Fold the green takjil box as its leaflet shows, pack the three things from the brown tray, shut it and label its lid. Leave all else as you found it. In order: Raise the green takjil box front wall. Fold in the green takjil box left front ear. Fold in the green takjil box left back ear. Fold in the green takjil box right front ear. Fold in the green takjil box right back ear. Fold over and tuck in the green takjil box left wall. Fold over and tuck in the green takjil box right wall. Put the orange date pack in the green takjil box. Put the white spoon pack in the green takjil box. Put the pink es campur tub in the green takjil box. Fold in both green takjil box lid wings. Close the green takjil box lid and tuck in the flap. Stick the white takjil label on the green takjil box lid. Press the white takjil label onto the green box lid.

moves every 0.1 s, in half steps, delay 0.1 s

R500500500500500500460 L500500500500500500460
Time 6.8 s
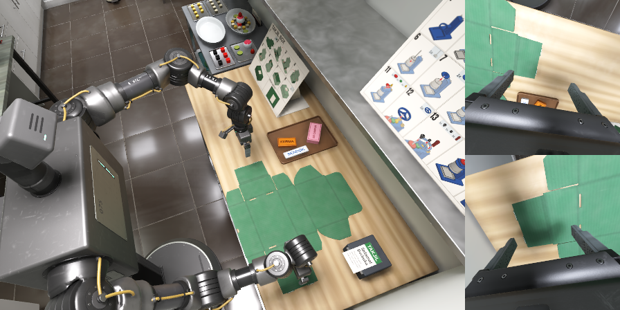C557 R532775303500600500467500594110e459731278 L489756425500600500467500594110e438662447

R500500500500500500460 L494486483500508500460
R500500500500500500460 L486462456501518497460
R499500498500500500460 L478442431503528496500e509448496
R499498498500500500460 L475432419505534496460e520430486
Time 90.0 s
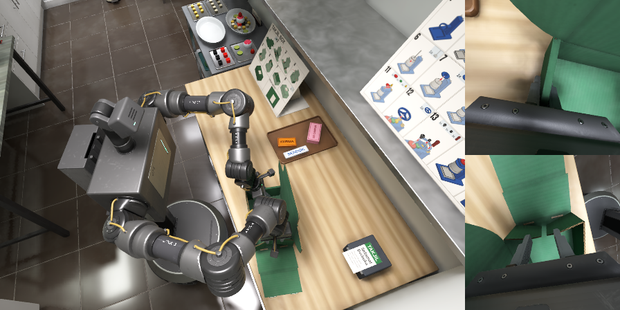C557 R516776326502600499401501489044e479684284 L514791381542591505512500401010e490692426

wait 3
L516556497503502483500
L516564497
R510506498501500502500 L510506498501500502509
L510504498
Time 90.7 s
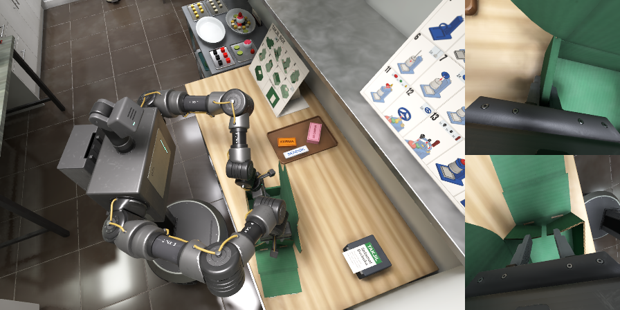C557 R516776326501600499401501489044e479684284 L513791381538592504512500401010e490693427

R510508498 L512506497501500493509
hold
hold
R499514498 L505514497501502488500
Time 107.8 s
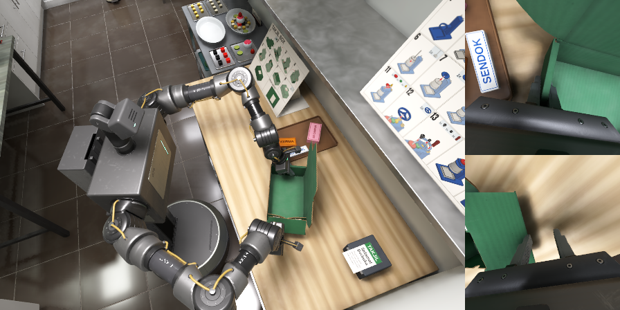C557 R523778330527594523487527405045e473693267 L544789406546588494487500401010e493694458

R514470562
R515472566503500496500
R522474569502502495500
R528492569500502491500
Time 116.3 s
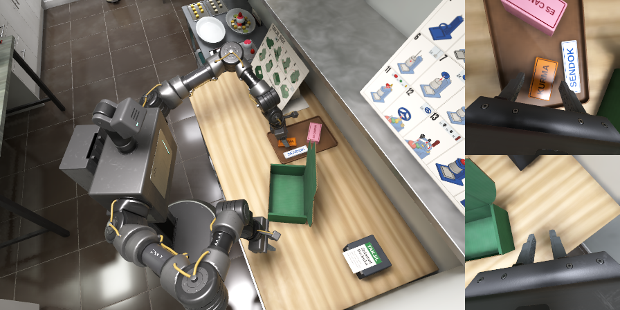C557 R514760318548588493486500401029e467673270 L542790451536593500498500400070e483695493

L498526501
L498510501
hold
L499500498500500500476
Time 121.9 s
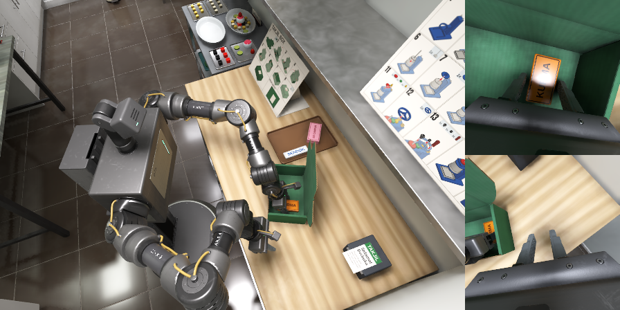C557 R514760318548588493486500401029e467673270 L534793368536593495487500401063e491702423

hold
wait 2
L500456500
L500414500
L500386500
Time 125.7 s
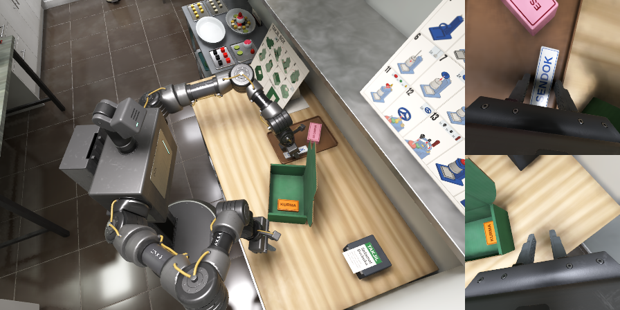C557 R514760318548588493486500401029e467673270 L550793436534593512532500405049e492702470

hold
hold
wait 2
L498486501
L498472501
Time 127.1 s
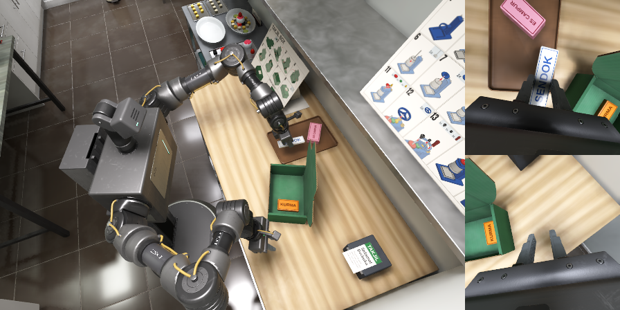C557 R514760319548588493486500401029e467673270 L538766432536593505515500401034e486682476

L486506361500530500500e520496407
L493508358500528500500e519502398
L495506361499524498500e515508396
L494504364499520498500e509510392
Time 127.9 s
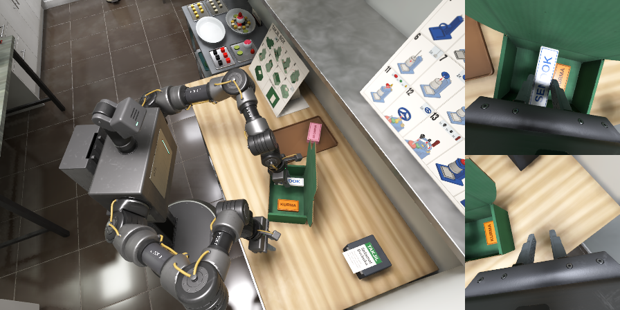C557 R514760318548588493486500401029e467673270 L534768378536593496488500401034e489684432

L498502448
L498500481
hold
hold
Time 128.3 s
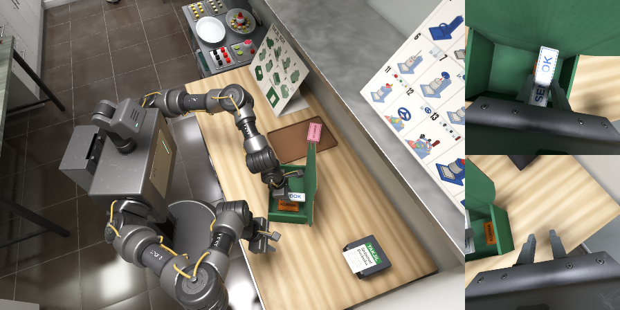C557 R514760318548588493486500401029e467673270 L534768368536593496488500401034e488686425

hold
L500528500500502500500
L501558502
L503580501
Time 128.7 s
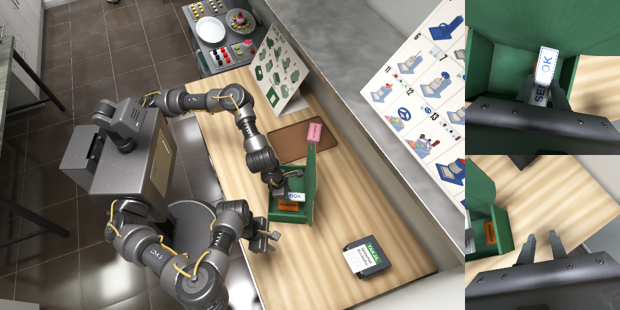C557 R514760318548588493486500401029e467673270 L533772368536593495487500401034e489689425

L503580501
L500568500
L500550500500500500514
L498526501
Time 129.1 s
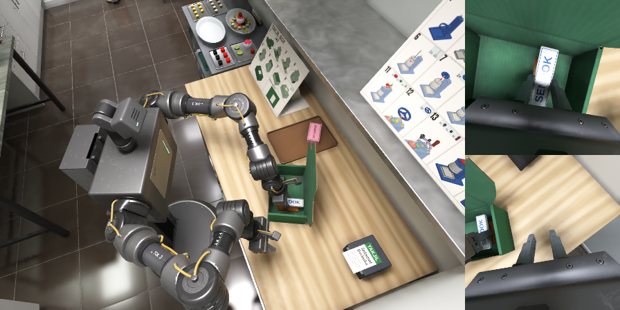C557 R514760318548588493486500401029e467673270 L534787368536593495487500401034e490699424

L498510501
hold
hold
hold
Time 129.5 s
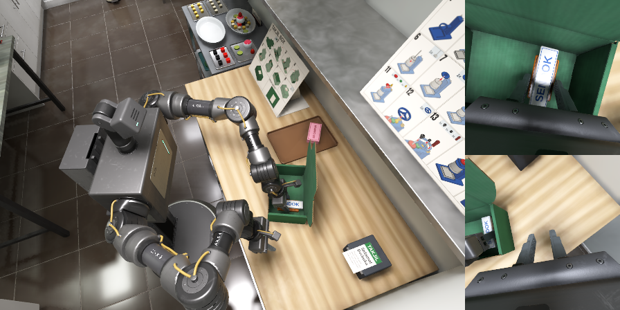C557 R514760318548588493486500401029e467673270 L534789368536593495487500401048e491700424

L500464500
L500428500
L500404500
L499408507500498500532
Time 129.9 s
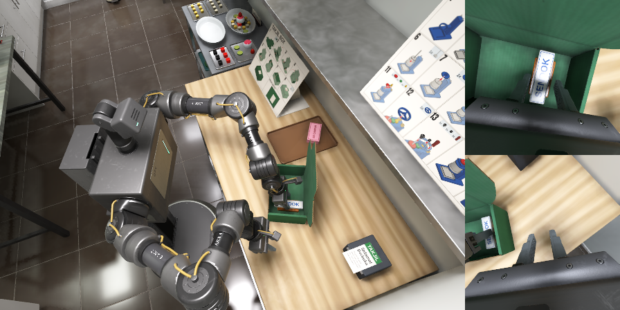C557 R514760318548588493486500401029e467673270 L534778368536593495487500401048e490692425

L502426541500490500500e495446536
L503452582499480503500e501454564
L504468608499472503500e504464580
L506478616499470503500e499462578
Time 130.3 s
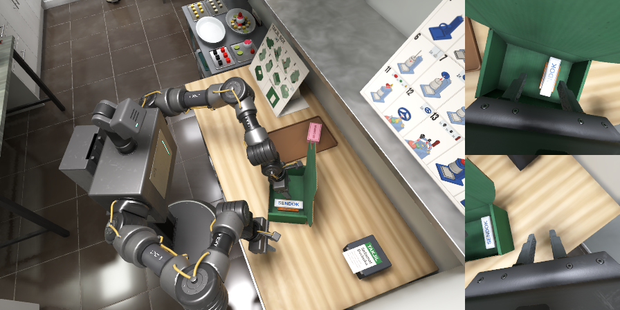C557 R514760318548588493486500401029e467673270 L534766382535594499499499400078e489683436

L506486616501468502500e496468572
L504492613502466504500
L505498615501464502500
L508500616501464502500e491482566
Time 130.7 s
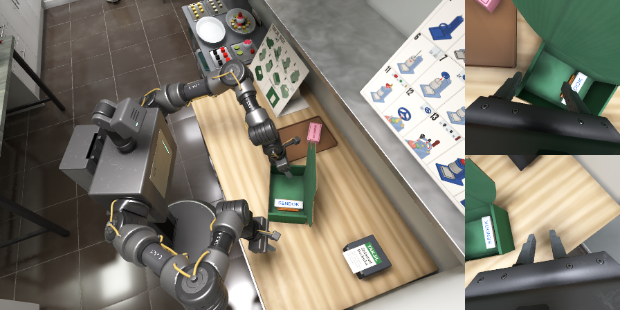C557 R514760318548588493486500401029e467673270 L536764405533594507522500402080e489678452

L514502619502464499500e488480559
L520502614502466499500e491492555
L530506607502466499500e496508553
L538508604502468499500e499512545
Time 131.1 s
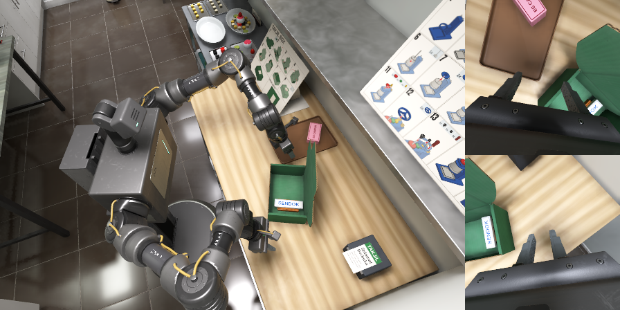C557 R514760318548588493486500401029e467674270 L540765428531594516545500411080e487677464

L534508588501470497500
L528506569501474497500
L516502539
L504500514502494499500
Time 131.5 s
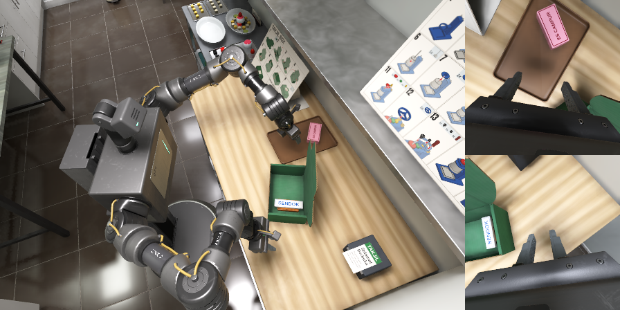C557 R514760318548588493486500401029e467673270 L546766443529593521560500420080e487679469

hold
hold
hold
R501500502 L501500502
R502500504500498500500 L499500503 B500500498
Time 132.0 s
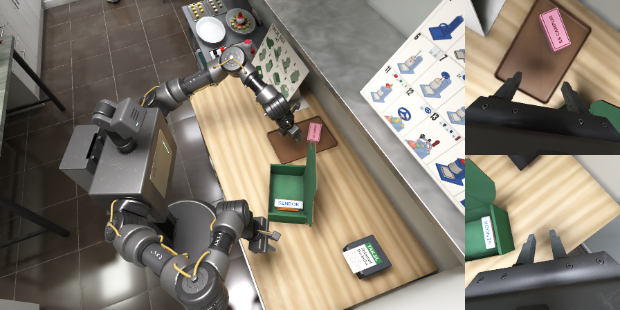C557 R514760318548588493486500401029e467673270 L546766443529593522561500421080e487679469

R503500505 L498498505 B500500495
R503500507 L497498508 B500500492
R502500510500498500500 L496498511500498500500 B500500489
R504500514500496500500 L492500517500496500500 B500500487
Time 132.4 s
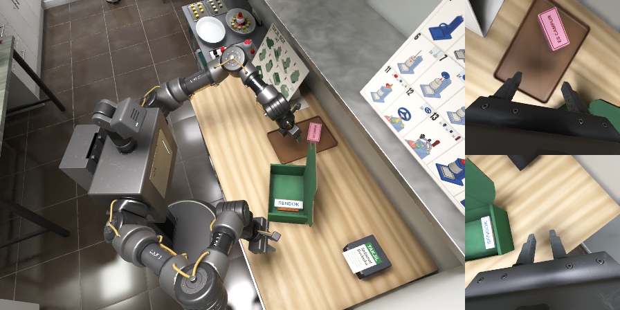C557 R514760317548588493485500401029e466674270 L546766441529593521559500420080e489679468

R508498518500496500500 L490500522500496500500 B500500485
R513498523500496500500 L489500529500494500500 B500500484
R515500528500494500500 L488500536500494500500 B500500482
R515500533500492500500 L486500542500494500500 B500500480
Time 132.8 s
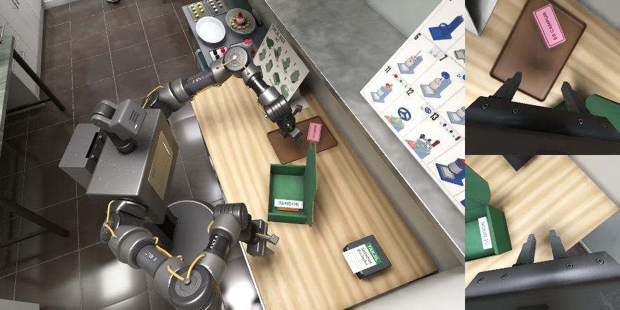C557 R513760315547588492484500401029e462674269 L547766439529593521559500419080e491679468

R517500536500492500500 L485500544500492500500 B500500479
R520498537500492500500 L484500545500492500500 B500500478
R521500541500492500500 L482498551500490500500 B500500478
R522500543502490499500 L481500553500490500500 B500500477
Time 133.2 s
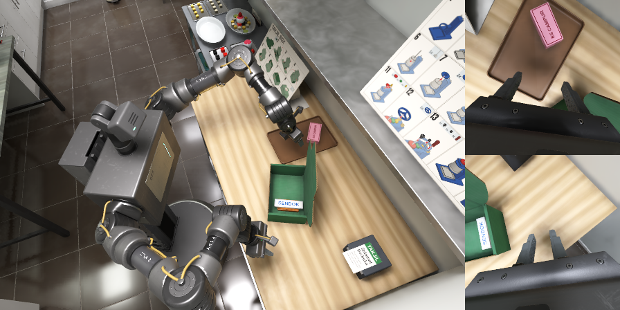C557 R512760314547588491483499401029e459674269 L548766437530593521557500418080e495679468

R521500545501490497500 L482500555500490500500e485492543 B500500477
R523498544499490498500 L482500557500490500500 B500500476
R523500544500490500500e521496536 L481498558500490500500 B500500477
R523500544500490500500 L481500558501490502500 B500500478
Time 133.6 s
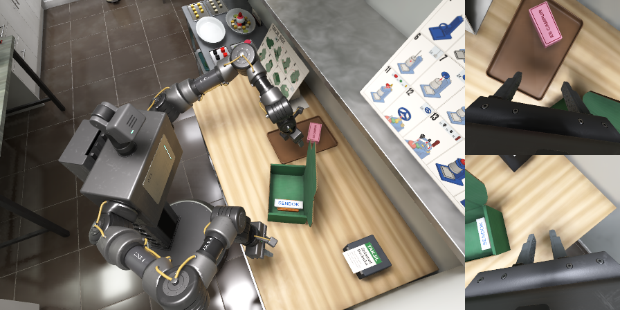C557 R512760313548587491483499401029e455674270 L548766436530593520558499418080e498678469

R524500546500490500500 L481500558501490502500 B500500479
R523500544500490500500 L482500555500490500500 B500500481
R521500541500492500500 L483500552500492500500 B500500482
R519498540500492500500 L483500548500492500500 B500500484
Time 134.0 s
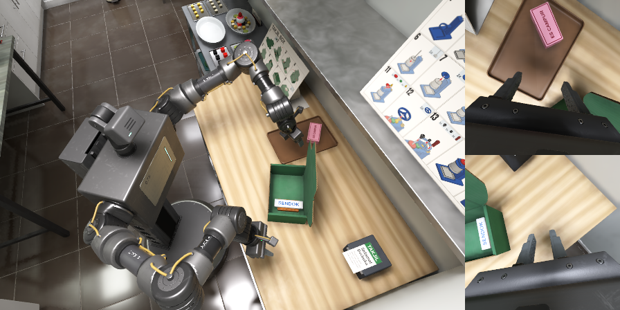C557 R512760314548588492483499401029e452675272 L547766438530593521558500419080e500678472

R517498536500492500500 L485500544500492500500 B500500486
R515500533502492499500 L486500540500492500500 B500500488
R515500528502494499500 L488500536500494500500 B500500490
R514500525500496500500 L489498529500496500500 B500500492
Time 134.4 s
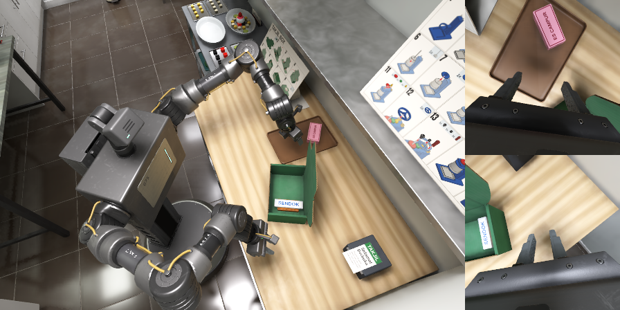C557 R513760316548588492485500401029e451675273 L547766440529593521559500419080e501679475

R510500522500496500500 L491498524500496500500 B500500495
R508500516500496500500 L492500521
R506498513500496500500 L493500519500496500500
R504498509 L495500513
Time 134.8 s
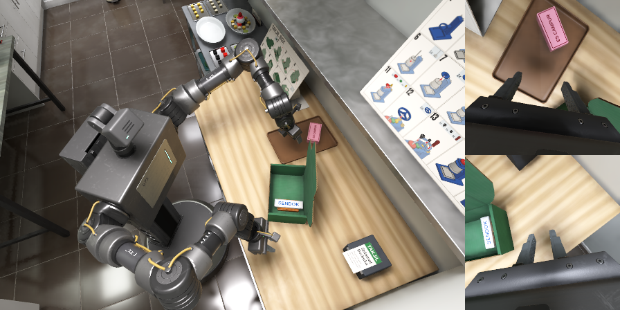C557 R514760318548588493486500401029e452676275 L546766442529593521560499420080e500679477

R503500507 L497500508
hold
hold
hold
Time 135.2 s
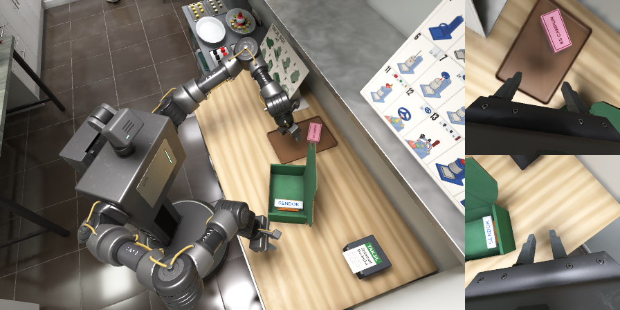C557 R515760319548588493487500401029e452676276 L545766444529593521561499421080e500679478

L524500513498488501500
L548502528498474501500
L566504537497464504500
L571506539499462503500
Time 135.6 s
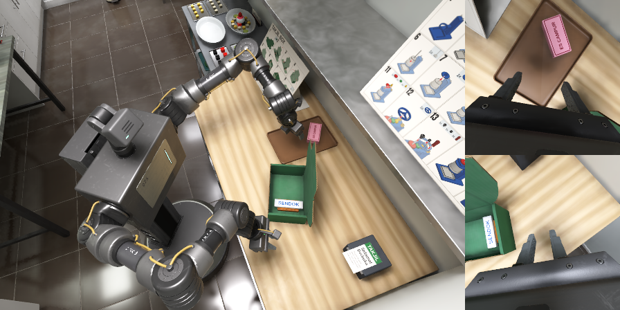C557 R515760319548588493487500401029e452676276 L551766448526594524570499428080e502681476

L571506539498460501500
L571508539500458500500
L569514538500458500500
L566524537502460499500
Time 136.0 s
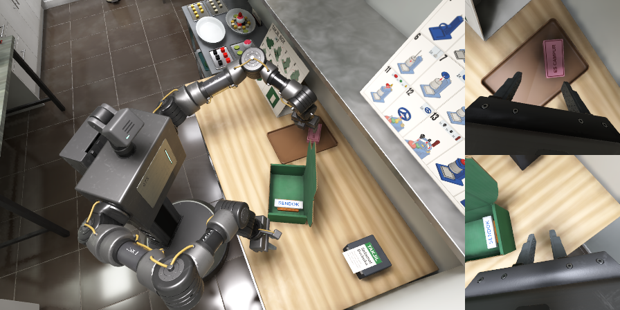C557 R515760319548588493487500401029e452676276 L566768456516594529587500451080e507686465

L555528532502468499500
L541528523502476499500
L523516511502486499500
hold
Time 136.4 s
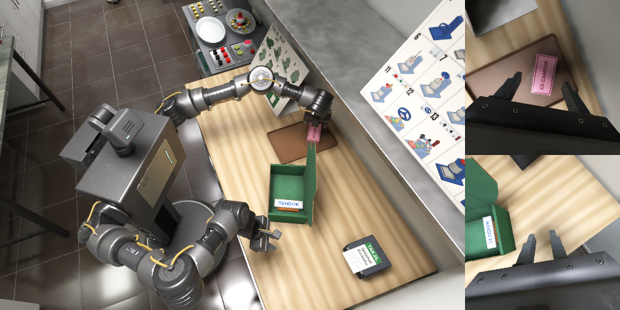C557 R515760319548588493487500401029e452676276 L576773461509594532596501470080e512696452

hold
hold
hold
hold
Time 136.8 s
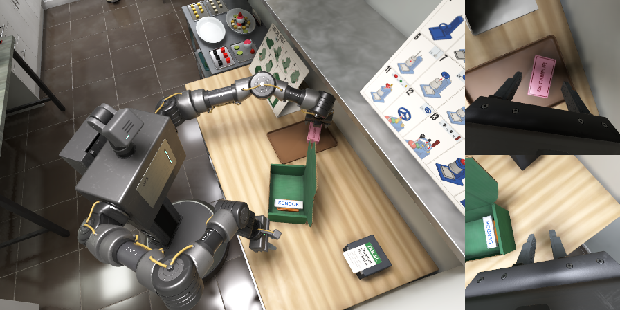C557 R515760319548588493487500401029e452676276 L576773462509594533596500471080e512696452

hold
L501500497
hold
hold
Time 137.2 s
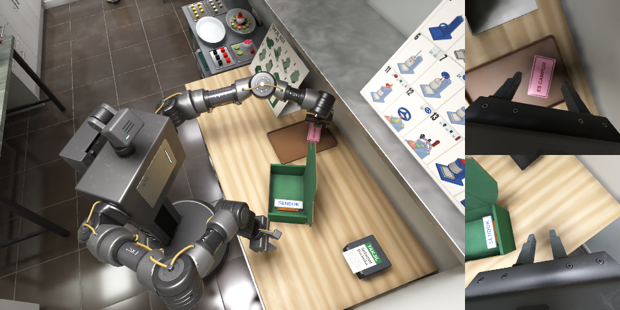C557 R515760319548588493487500401029e452676276 L577773461509594533596500471080e512696451

hold
L499526498
L499552498
L499568498500498500500
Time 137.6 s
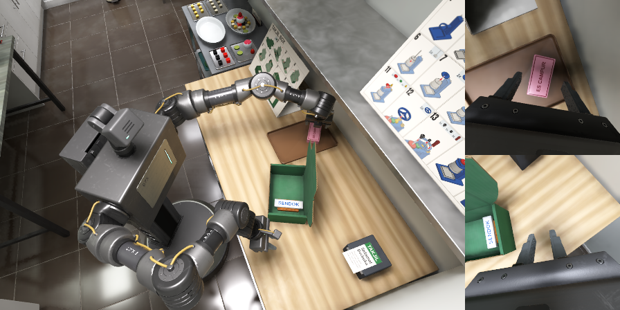C557 R515760319548588493487500401029e452676276 L577777461509594533596500471080e513699451

L502568499
L501562497
L499550498
L500528500
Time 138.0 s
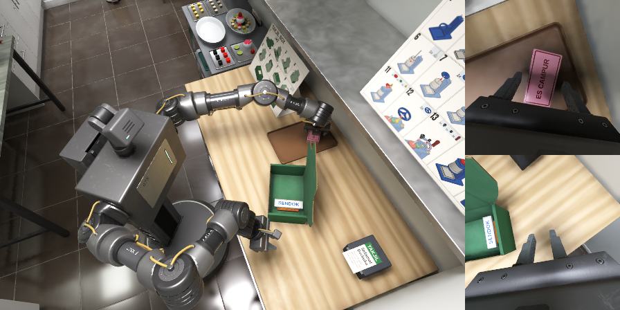C557 R515760319548588493487500401029e452676276 L577790461509594533596501472080e514707450

hold
L500500500
L498498501500500500474
hold
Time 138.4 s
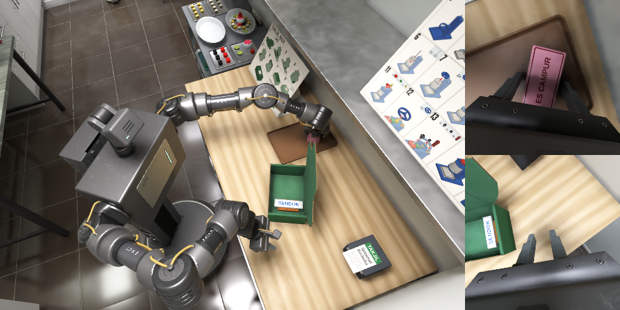C557 R515760319548588493487500401029e452676276 L577792461509594533596500472080e514708450

hold
hold
hold
hold
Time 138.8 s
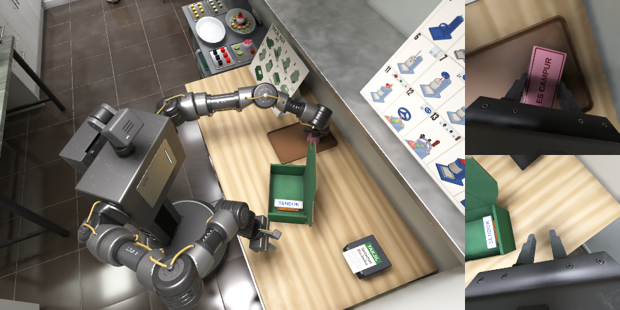C557 R515760319548588493487500401029e452676276 L577792461509594533596500472058e514708450

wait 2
L499488498
L499472498
L500454500
L497442499500502500500
L488434493498514501500e487438535
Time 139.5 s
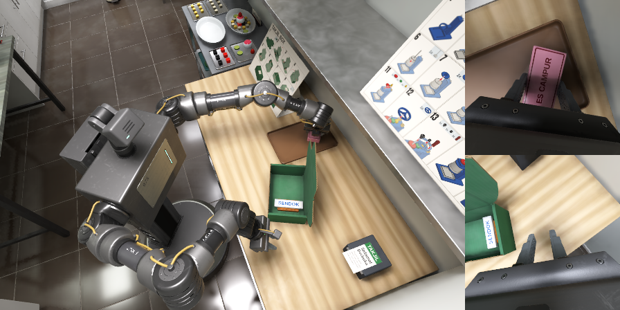C557 R515760319548588493487500401029e452676276 L577786461509594533596500472058e513703451

L474434483495530503500e481422558
L459438477494540505500
L447444472494544505500
L437456465495548504500
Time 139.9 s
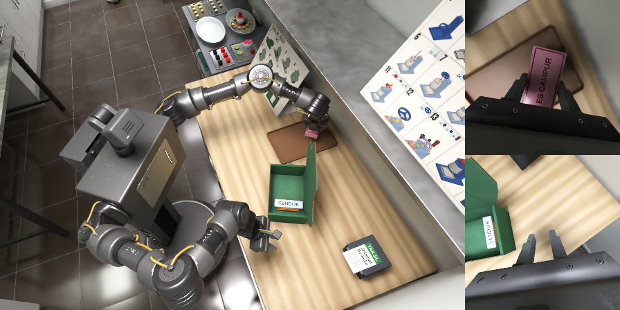C557 R515760319548588493487500401029e452676276 L571774457514595528588501452058e508688465

L432468459495550504500
L429480458495552503500
L427486457496554502500
L427488457496554502500
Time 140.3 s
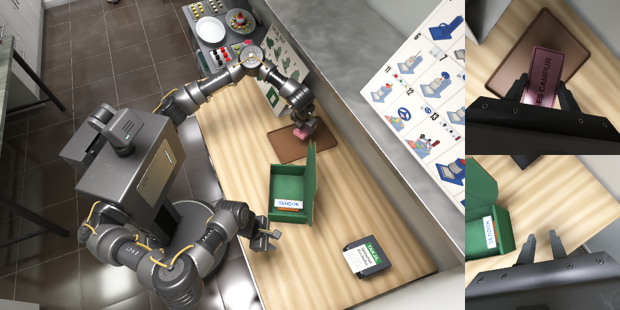C557 R515760319548588494487500401029e452676276 L557768450521596518566500425058e501682478

L428488454497554499500
L433490447499554498500e480484527
L441492439499552498500e487484510
L452494430500552496500e498486492
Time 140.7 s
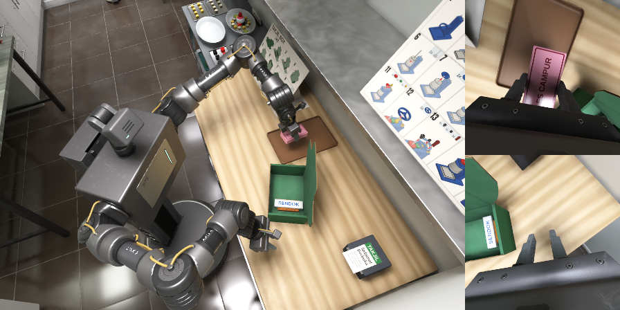C557 R515760320548588493487500401029e452676276 L543766440527596508533499406058e497679484

L463498420502550495500
L478500415501546493500
L490504412502542495500
L499504412500530496500
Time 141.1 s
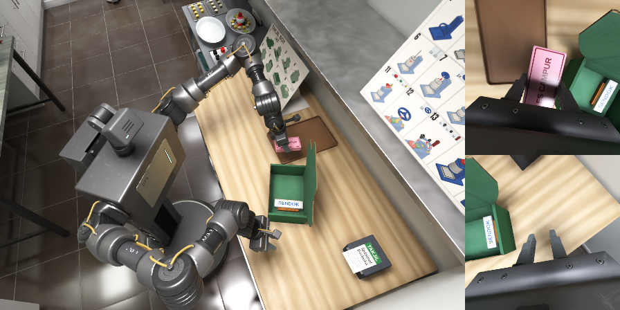C557 R515760319548588493487500401029e452676276 L537766424532595499500499400058e500678477

L499504414500520496500
L499504414e521490422
L499504414
L498504421
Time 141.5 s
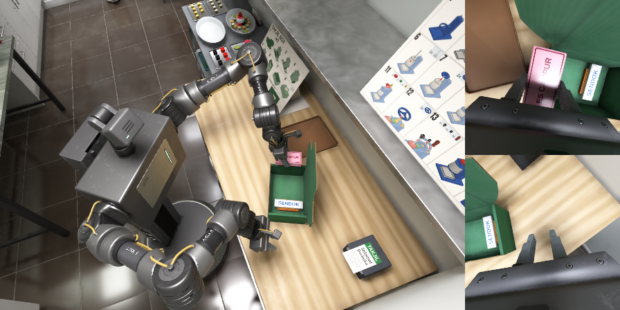C557 R515760319548588493487500401029e452676276 L537767406534594496487500401058e505677462

L499502428
L501502440
L500502453
L499500474
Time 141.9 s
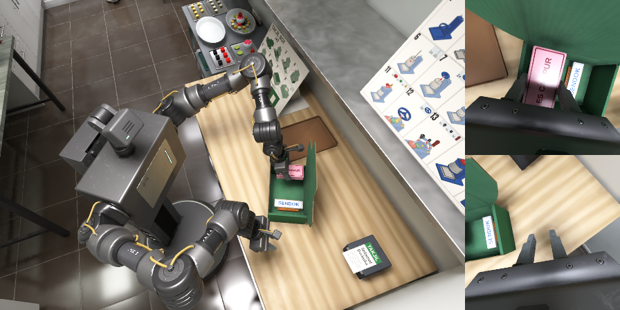C557 R515760319548588493487500401029e452676276 L537768393534594496487500401058e507677449

hold
hold
hold
hold
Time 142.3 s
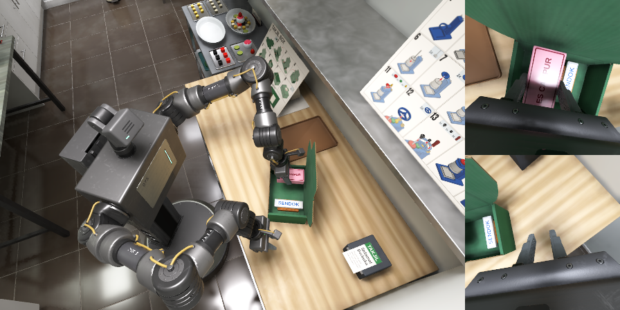C557 R515760319548588493487500401029e452676276 L537768390534594495487500401058e507677448

hold
hold
hold
L498524501
L498550501
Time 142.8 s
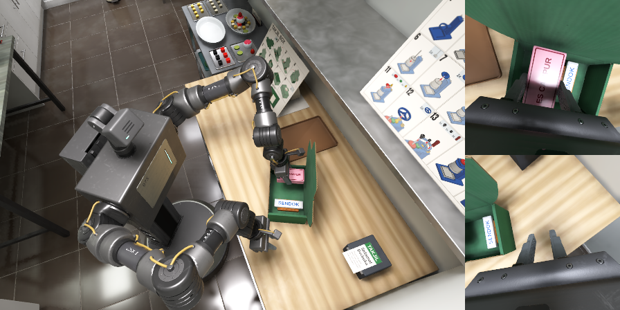C557 R515760319548588493487500401029e452676276 L537769390534594495487500401058e507678448

L500566500
L502568499e514540487
L500570500
L497564499
